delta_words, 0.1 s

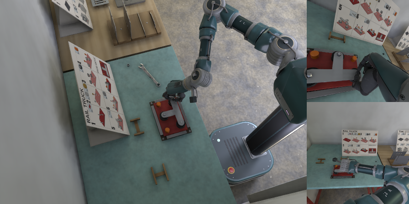R 92 1191 562, -3 99 -11, -98 -1 20, 5, tips 18 32 106, 18 59 108, 7 45 64, -10 42 58, -22 41 52. Base. Camera 1245, 0 91 42, 100 0 0

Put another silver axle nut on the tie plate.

R right 0 tipaway 0 open 4t500498501i500502500m500500500r500499500l501500500 B500500500
